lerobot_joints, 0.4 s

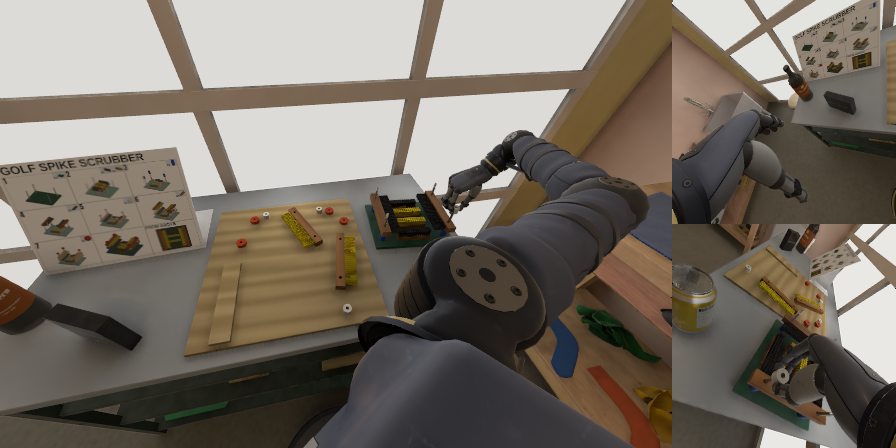R joints 95 116 -102 55 128 -93 -106, 137 -727 139, 0 0 -100, 73 68 0, 15, tips 14 31 125, 24 61 126, 7 60 125, -10 43 56, -22 42 51. L joints 4 118 36 118 111 -79 43, 401 303 462, 0 0 -100, -100 0 0, 96, tips 15 12 123, 21 -106 124, 4 -106 125, -13 -107 122, -28 -104 102. Torso joints 777. Base. Head -52 44. Camera 100 -65 604, 44 -57 -70, -79 -61 0
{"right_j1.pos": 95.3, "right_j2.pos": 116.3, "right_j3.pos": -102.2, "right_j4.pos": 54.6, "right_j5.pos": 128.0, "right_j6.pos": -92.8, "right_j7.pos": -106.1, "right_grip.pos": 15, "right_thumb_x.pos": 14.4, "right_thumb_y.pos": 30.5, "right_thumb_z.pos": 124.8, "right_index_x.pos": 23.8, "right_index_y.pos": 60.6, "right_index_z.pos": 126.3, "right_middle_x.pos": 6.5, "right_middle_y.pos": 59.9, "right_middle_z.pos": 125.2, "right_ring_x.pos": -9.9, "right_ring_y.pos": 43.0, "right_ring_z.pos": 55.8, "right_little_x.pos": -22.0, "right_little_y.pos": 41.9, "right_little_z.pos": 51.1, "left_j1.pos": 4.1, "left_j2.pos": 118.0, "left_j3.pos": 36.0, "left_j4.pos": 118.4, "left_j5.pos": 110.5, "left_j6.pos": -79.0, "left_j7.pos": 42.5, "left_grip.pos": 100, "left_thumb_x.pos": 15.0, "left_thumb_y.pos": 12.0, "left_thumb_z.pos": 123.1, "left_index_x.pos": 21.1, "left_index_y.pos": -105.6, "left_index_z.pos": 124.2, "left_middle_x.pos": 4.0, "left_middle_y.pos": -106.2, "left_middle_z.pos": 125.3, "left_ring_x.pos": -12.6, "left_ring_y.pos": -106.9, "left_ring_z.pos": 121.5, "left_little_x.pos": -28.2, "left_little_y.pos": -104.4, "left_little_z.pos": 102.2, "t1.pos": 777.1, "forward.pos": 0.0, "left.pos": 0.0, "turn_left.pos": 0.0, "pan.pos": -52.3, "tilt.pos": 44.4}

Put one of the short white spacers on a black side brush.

{"right_j1.pos": 99.1, "right_j2.pos": 115.5, "right_j3.pos": -109.5, "right_j4.pos": 53.0, "right_j5.pos": 129.2, "right_j6.pos": -90.0, "right_j7.pos": -108.9, "right_grip.pos": 0, "right_thumb_x.pos": 16.1, "right_thumb_y.pos": 45.6, "right_thumb_z.pos": 120.7, "right_index_x.pos": 22.0, "right_index_y.pos": 50.6, "right_index_z.pos": 123.2, "right_middle_x.pos": 6.2, "right_middle_y.pos": 55.1, "right_middle_z.pos": 123.1, "right_ring_x.pos": -10.0, "right_ring_y.pos": 42.4, "right_ring_z.pos": 55.9, "right_little_x.pos": -21.4, "right_little_y.pos": 41.5, "right_little_z.pos": 51.1, "left_j1.pos": 4.1, "left_j2.pos": 118.0, "left_j3.pos": 36.0, "left_j4.pos": 118.4, "left_j5.pos": 110.5, "left_j6.pos": -79.0, "left_j7.pos": 42.6, "left_grip.pos": 100, "left_thumb_x.pos": 15.0, "left_thumb_y.pos": 11.9, "left_thumb_z.pos": 123.1, "left_index_x.pos": 21.1, "left_index_y.pos": -105.6, "left_index_z.pos": 124.2, "left_middle_x.pos": 4.0, "left_middle_y.pos": -106.2, "left_middle_z.pos": 125.3, "left_ring_x.pos": -12.6, "left_ring_y.pos": -106.9, "left_ring_z.pos": 121.5, "left_little_x.pos": -28.2, "left_little_y.pos": -104.3, "left_little_z.pos": 102.2, "t1.pos": 777.1, "forward.pos": 0.0, "left.pos": 0.0, "turn_left.pos": 0.0, "pan.pos": -52.3, "tilt.pos": 44.4}
